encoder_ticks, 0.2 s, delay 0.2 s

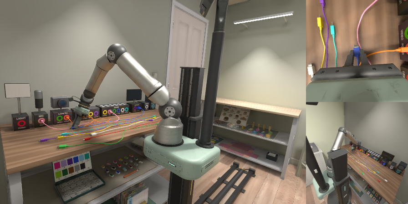R joints 52 43 -25 97 58 50 -112, 317 -512 19, 42 1 -91, 1 -100 0, 19. Torso joints 466. Base. Camera 655 491 364, -70 -70 -17, -71 70 6
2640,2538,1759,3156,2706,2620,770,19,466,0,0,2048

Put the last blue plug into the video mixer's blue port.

2605,2478,1719,3196,2703,2601,865,0,466,0,0,2048
